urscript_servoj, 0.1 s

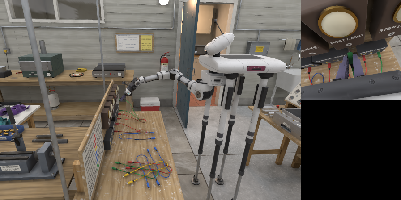R joints 64 105 -104 80 -85 40 22, 925 -255 240, 65 0 -76, -4 -100 -3, 12. Torso joints 675. Base. Camera 806 1383 889, -9 -92 -37, -100 9 1
servoj([1.1180, 1.8404, -1.8119, 1.3994, -1.4880, 0.6997, 0.3882])
rq_move(226)
set_torso([0.675])
set_base([0.000, 0.000, 0.0000])

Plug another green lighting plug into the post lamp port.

servoj([1.1144, 1.8442, -1.8139, 1.3968, -1.4919, 0.7006, 0.3975])
rq_move(255)
